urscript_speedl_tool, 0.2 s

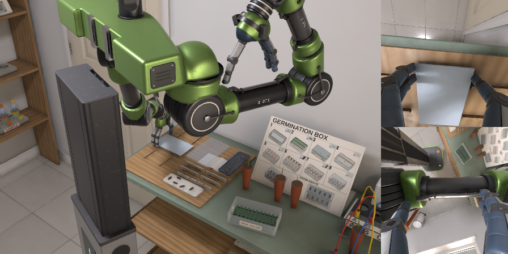R 150 483 1026, 0 100 0, 84 0 53, 126, tips 0 -75 146, 12 74 147, -12 74 147. L -140 1250 1860, 0 100 0, 61 0 79, 101, tips 0 59 146, 12 -59 147, -12 -59 147. Base. Camera 2128, 0 54 84, 100 0 0

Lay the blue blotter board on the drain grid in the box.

speedl(in_tool([0.002, 0.001, 0.000, 0.00, 0.00, 0.00]), a=5) # right
rq_move(0) # right
set_thumb([0.000, 0.000, 0.000]) # right
set_index([0.000, 0.000, 0.000]) # right
set_middle([0.000, 0.000, 0.000]) # right
speedl(in_tool([-0.009, -0.004, -0.122, 0.01, 0.00, 0.02]), a=5) # left
rq_move(82) # left
set_thumb([0.000, 0.000, 0.000]) # left
set_index([0.000, 0.000, 0.000]) # left
set_middle([0.000, 0.000, 0.000]) # left
set_base([0.000, 0.000, 0.00])
